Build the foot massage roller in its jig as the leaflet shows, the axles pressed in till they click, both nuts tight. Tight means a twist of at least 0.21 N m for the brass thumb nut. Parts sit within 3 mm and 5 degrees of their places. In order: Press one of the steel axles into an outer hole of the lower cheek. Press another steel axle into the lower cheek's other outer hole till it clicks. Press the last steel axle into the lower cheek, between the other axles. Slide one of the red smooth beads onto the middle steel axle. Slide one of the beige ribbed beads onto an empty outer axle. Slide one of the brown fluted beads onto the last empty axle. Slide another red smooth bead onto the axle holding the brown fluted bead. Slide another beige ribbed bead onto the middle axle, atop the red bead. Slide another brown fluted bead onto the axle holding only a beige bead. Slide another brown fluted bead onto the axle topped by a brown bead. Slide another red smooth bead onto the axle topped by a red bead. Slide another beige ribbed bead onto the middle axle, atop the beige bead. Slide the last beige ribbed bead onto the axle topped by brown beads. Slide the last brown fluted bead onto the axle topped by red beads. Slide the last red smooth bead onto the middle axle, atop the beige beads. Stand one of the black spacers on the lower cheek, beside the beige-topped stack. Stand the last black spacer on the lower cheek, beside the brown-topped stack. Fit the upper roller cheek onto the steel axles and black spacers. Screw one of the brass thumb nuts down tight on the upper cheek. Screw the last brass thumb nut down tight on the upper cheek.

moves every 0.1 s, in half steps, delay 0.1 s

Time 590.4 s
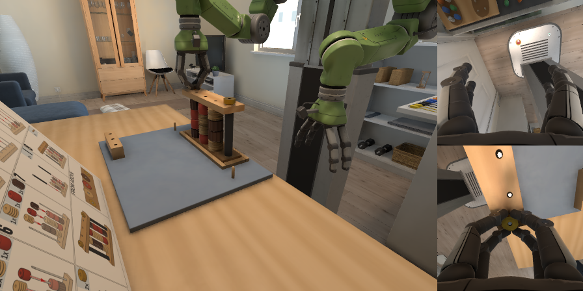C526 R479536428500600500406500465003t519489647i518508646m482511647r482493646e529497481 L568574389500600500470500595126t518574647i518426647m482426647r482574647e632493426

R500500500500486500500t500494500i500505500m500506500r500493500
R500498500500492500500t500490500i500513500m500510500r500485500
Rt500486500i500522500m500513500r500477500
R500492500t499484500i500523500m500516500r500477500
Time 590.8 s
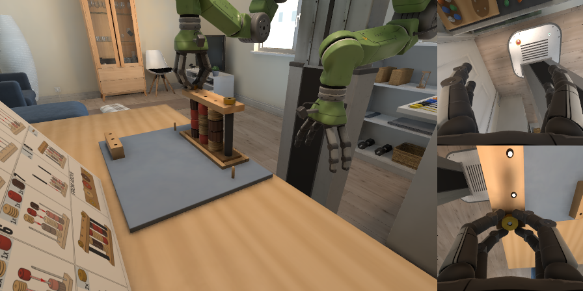C526 R479536428500600500411500454021t519480647i518517646m482519647r482483646e529496481 L568574389500600500470500595126t518574647i518426647m482426647r482574647e632493426

R500470500t499484499i500519500m500517499r500482500e500470500 Le500500500
R496448500500502500500t500485499i500515500m500517499r500486500e496452496 Le500500500
R478446496500506500500t500490500
R458456491500512500500m500506500
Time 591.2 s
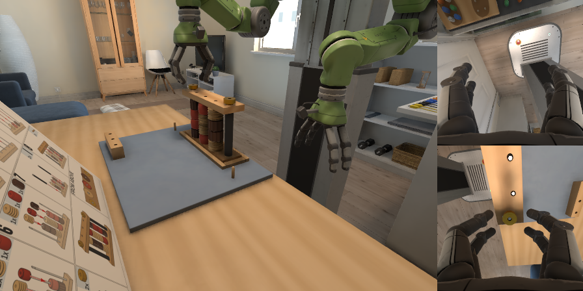C526 R479529428500600500411500454060t518462646i518538646m482537647r482462646e529490481 L568574389500600500470500595126t518574647i518426647m482426647r482574647e632493426

R434474485500518500500
R416490483500524500500
R408498481500526502500
R410500483500524502500e439492459
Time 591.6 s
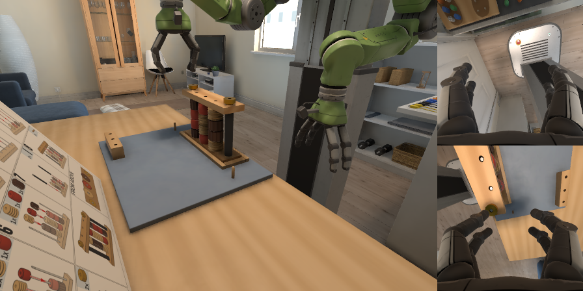C526 R466523425501600500406501466070t518457647i518543646m482543647r482458646e520486473 L568574389500600500470500595126t518574647i518426647m482426647r482574647e633493426

R424500485500522502500e444490467
R438498487498518502500e454494473
R454498491498514504500
R468498494500510504500
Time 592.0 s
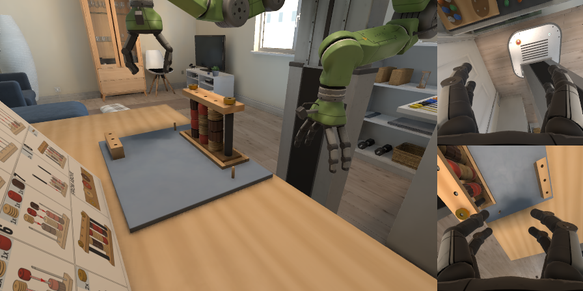C526 R449523421501600500402501482070t518457647i518543646m482543647r482457646e507484465 L568574389500600500470500595126t518574647i518426647m482426647r482574647e632492426

R484500496
hold
hold
R502500502
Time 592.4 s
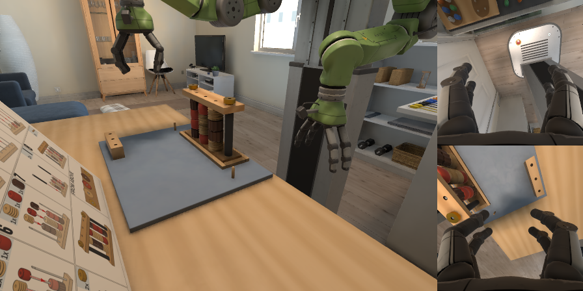C526 R444523420500600501401500487070t518457647i518543646m482543647r482457646e504484463 L568574389500600500470500595126t518574647i518426647m482426647r482574647e632492426

hold
hold
hold
hold
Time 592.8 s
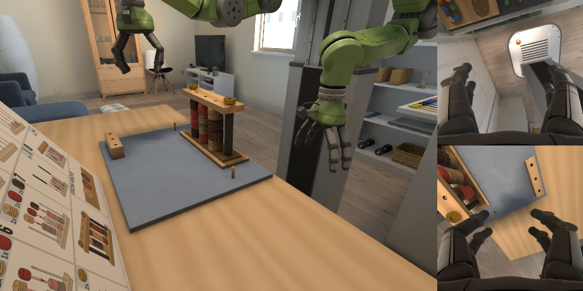C526 R444523421500600500401500487070t518457647i518543646m482543647r482457646e504484463 L568574389500600500470500595126t518574647i518426647m482426647r482574647e632492426

hold
hold
hold
hold
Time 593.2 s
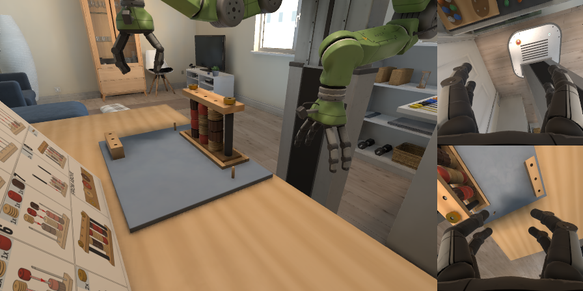C526 R444523421500600500401500487070t518457647i518543646m482543647r482457646e504484463 L568574389500600500470500595126t518574647i518426647m482426647r482574647e632492426

hold
hold
hold
hold
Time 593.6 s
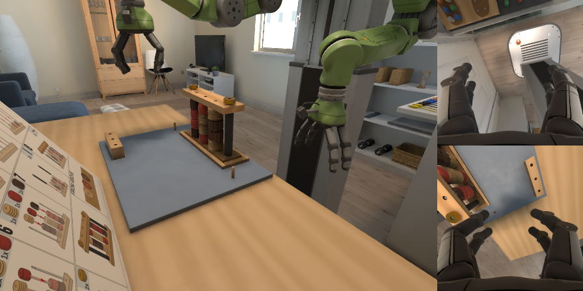C526 R444523421500600500401500487070t518457647i518543646m482543647r482457646e504484463 L568574389500600500470500595126t518574647i518426647m482426647r482574647e632492426

done
